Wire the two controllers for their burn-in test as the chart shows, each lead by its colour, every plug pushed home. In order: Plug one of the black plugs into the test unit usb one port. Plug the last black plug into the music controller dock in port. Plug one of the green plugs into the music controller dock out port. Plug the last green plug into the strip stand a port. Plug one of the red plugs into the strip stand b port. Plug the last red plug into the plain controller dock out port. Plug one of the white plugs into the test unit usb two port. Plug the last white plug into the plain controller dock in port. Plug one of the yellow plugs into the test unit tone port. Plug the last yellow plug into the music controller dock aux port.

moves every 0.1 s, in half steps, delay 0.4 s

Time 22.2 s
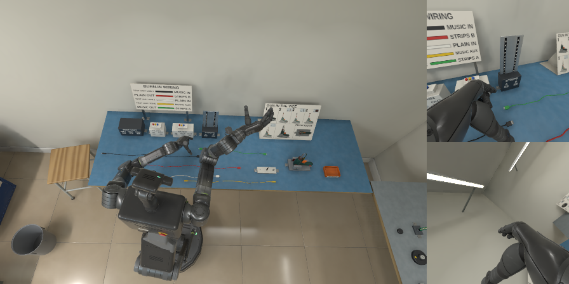C561 R562732427525486596593475472096t515488623i521606624m504606625r487607622l472604602e506820405 L479881457557582500500500400071t515512623i515396624m506456575r490460566l478461560e381872404

hold
hold
hold
hold
hold
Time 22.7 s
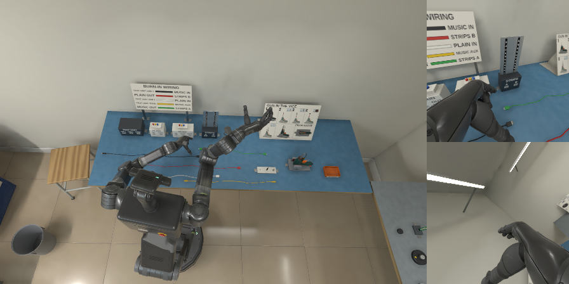C561 R560731427525486596592474472096t515488623i521606624m504606625r487607622l472604602e507820405 L478881456558582500500500400071t515512623i515396624m506456575r490460566l478461560e382872405

hold
L498526499t500498501i500502501
L500556500t500493501i500507501
L501580498t500488501i500512501
L503586499t500486501i500512497
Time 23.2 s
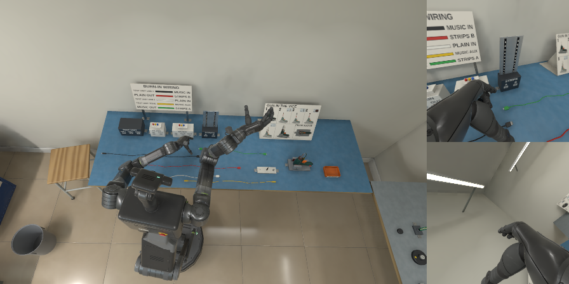C561 R561732427525486596592474472096t515488623i521606624m504606625r487607622l472604602e507820405 L479881457558582500500500400071t515512623i515396624m506456575r490460566l478461560e383872405

L501588498i500511492e496524474
L500580500i500511485e499518478
L500564500t500499497i501511485e502516481
L501548498t500496493i501510490e505512485
L499528497t500490486i501510497e501508492
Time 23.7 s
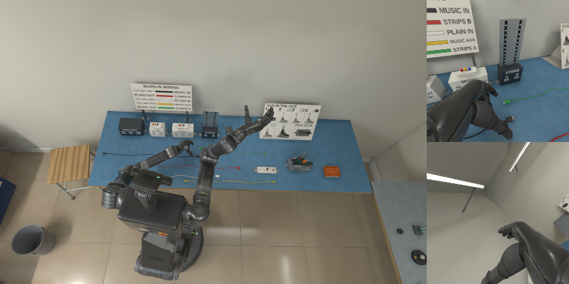C561 R562732427525486596593474472096t515488623i521606624m504606625r487607622l472604602e507820405 L479896457557582499500499400054t515501625i515409625m506456575r490460566l478461560e382877400

Lt500489484i500506500
Lt501490488i501505500
Lt501491494
Lt501491498
Lt500500499i500504499m500500499
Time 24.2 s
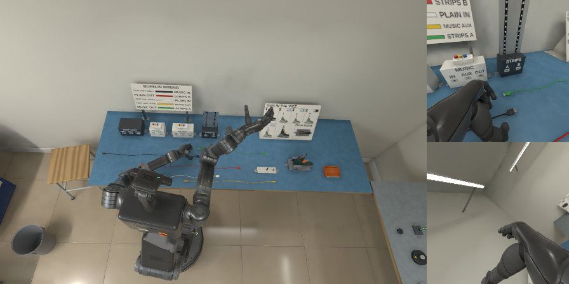C561 R561732427525486596593474472096t515488623i521606624m504606625r487607622l472604602e507820405 L480912457558582500500500400031t516488615i517428608m506456575r490460566l478461560e382880395

Lt500497499i501508497m500500497r500500498l501499498
Lt500491497i502513494r500500497l501500497
Lt500498500i499497501m500500501r500500501l500500501
L504506500500500504500t501499501i499493503l500500502
L520528504502500516500l500500502
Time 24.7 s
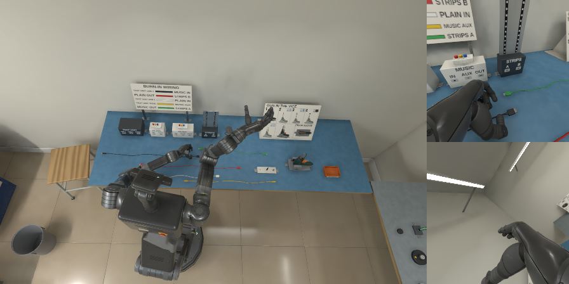C561 R561732427525486596593474472096t515488623i521606624m504606625r487607622l472604602e507820405 L480912457558582500500500400018t517477606i517432608m506456574r490460566l478461560e382880395

L536546507502500525500
L541556507502500525500
L531552505502500521500
L514544502501498512500
L504528500500498504500
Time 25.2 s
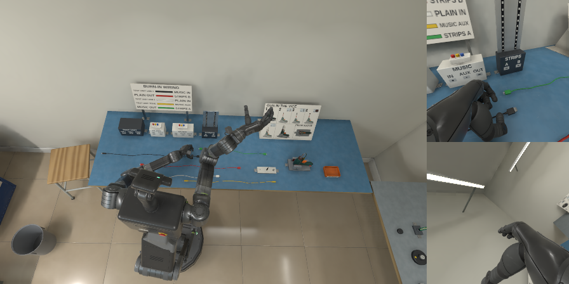C561 R561732427525486596592474472096t515488623i521606624m504606625r487607622l472604602e507820405 L481915458554584500500500400015t517474606i517433608m506456574r490460566l479461560e385880396

L498514499
hold
hold
hold
hold
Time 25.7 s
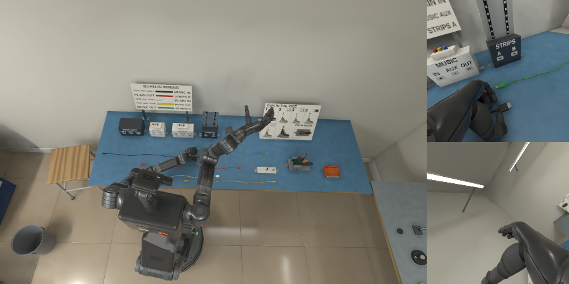C561 R562732427525486596593474472096t515488623i521606624m504606625r487607622l472604602e507820405 L488928459540591501500500400015t517474606i517432608m506456574r490460566l479461560e398879396

L497500497498502499500
L497502497
L498502499
L499502497
L499502497
hold
L498500499
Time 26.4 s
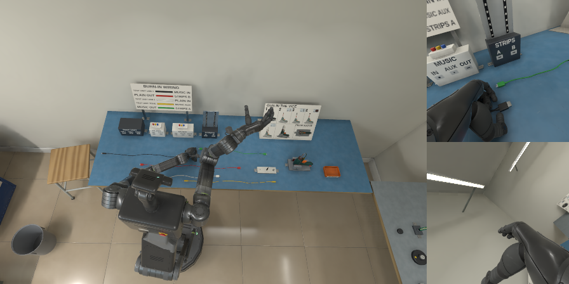C561 R562732427525486596593474472096t515488623i521606624m504606625r487607622l472604602e507820405 L487929459541591500500500400015t517474606i517432608m506456574r490460566l479461560e398879396

L498500499
L498502499
L498504499t500501500
L498498499
hold
Lt499500500
Li499499500
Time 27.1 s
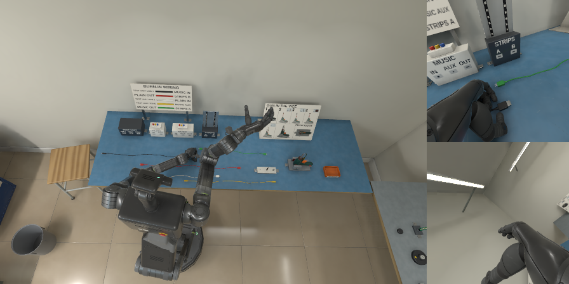C561 R562732427525486596592474472096t515488623i521606624m504606625r487607622l472604602e507820405 L487929459541591500500500400015t518474606i517432608m506456574r490460566l479461560e398879396

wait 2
Lt500497500i500503500
Lt501495500i501505500
hold
Li500505500
Li500505500
Lt500499500i501505500
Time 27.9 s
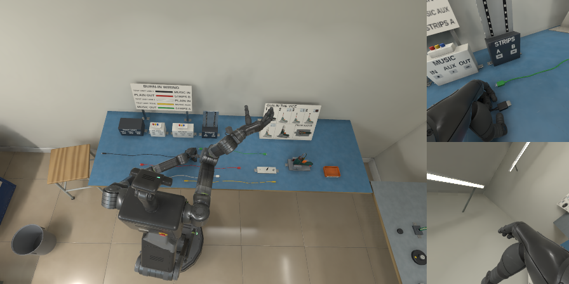C561 R562732427525486596593474472096t515488623i521606624m504606625r487607622l472604602e507820405 L487929459541591500500500400015t517474606i517432608m506456574r490460566l479461560e398879396

Lt500498500i501505500
Lt500497500i501505500
Lt500500499i500501499
L499498497t500498499i500503498m500500498r500500497l500500498
Li500502498m500500497
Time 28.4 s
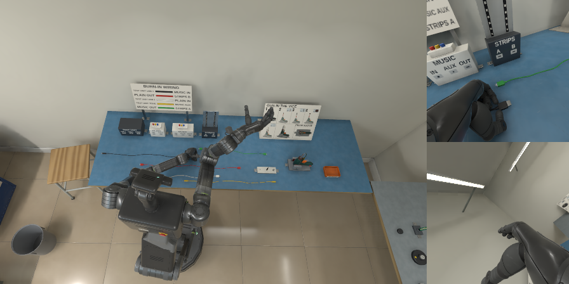C561 R562732427525486596593474472096t515488623i521606624m504606625r487607622l472604602e507820405 L487929459541591500500500400006t518469606i518440608m506456574r490460566l479461560e398879396

Lm500500497r500500497l501500497
Lm500500497r500500497
Lm500500497l500499498
Lr500499498
L498490499t500498499i501504499m500500498l500499498
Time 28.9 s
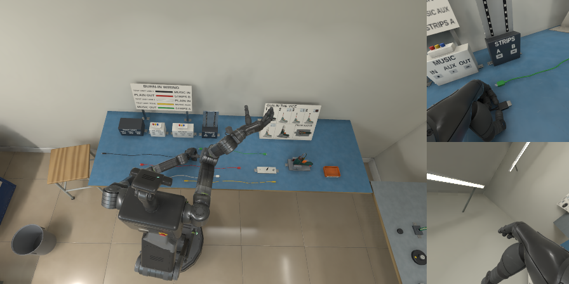C561 R562732427525486596593474472096t515488623i521606624m504606625r487607622l472604602e507820405 L487929459541591500500500400004t518468606i518441608m506456572r490460564l479461558e398879396

L496460498501494498500t500497498i501505498m500500498r500499498l500499498
L487428499501486498500m500500497r500500497l500499498
L465410500501478498500t500496498i501506497m500500497r499500497l500499498
L438410501501472498500t500495498i501507497m500500497r499499497l500499498e463500505
L416426502502470496500t500494497i501508496m500499498l500499498e447504501
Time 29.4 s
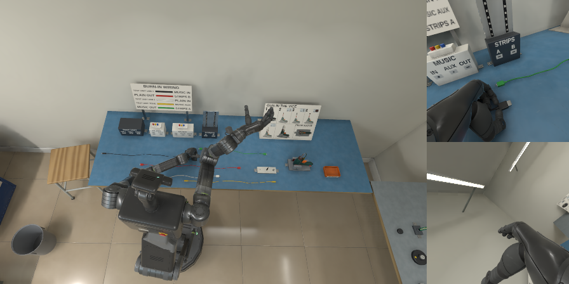C561 R562732427525486596593474472096t515488623i521606624m504606625r487607622l472604602e507820405 L487928459541591500500500400004t518467606i518441608m506456568r490459561l479460555e398879396

L403438503502470496500t501493497i502509496m500499498e441506496
L395450504501470498500t501491496i502510495r500499499e440508491
L393454505501468498500t501490495i502510494e440506491
L390456506502468496500i502511494
L390456506502468496500
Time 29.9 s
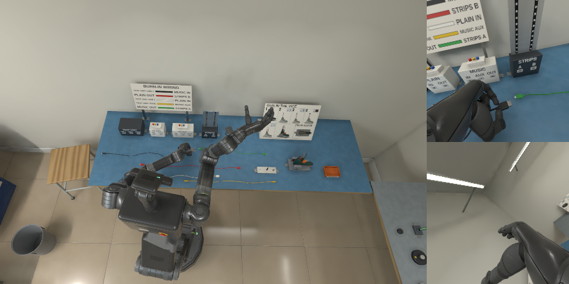C561 R562732427525486596593474472096t515488623i521606624m504606625r487607622l472604602e507820405 L474908460542590510522501402004t518467606i518441608m506456564r490458557l478458552e390880396

L391456505501468498500
L391456505501468498500e447494492
L390460506501468498500e444490493
L388466507501468498500e446490489
L388478506499470497500e447494481
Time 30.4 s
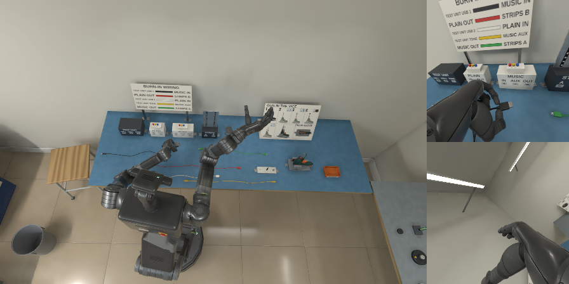C561 R561732427525486596593474472096t515488623i521606624m504606625r487607622l472604602e507820405 L447896462540589523548501412004t518467607i521442609m506455563r490457556l478458551e375881393

L387490505499470497500e447494477
L387502505498468499500t501491496i499510494l500500499e448494475
L388512506497468501500t501495497i499507495e452494475
L390522506497468503500t501496498i499506496e456494472
L392528507497468503500e458494471
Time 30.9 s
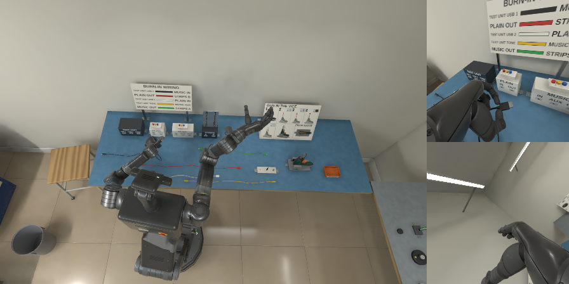C561 R561732427525486596592474472096t515488623i521606624m504606625r487607622l472604602e507820405 L418888464535587534570500429004t518467607i521442609m506455563r490457556l478458551e361880390

L395530506497470501500i501505497e463494471
L392532507497470501500e464494473
L393532505497468503500e469494476
L393532505497468503500e474492480
L396534509497468503500t500495497i501505497e480492485
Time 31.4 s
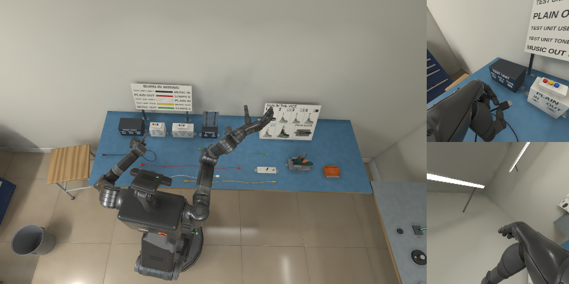C561 R561732427525486596592474472096t515488623i521606624m504606625r487607622l472604602e507820405 L388893466524589540587499451004t519467607i518442608m506455563r490457556l478458551e348878383

L400540515497470503500e488496493
L412550527498470504500e503500508
L428560538497470501500t500494497i501506497
L462562551497472501500t500493496i501507496
L489558559499474502500t500492496i501508496
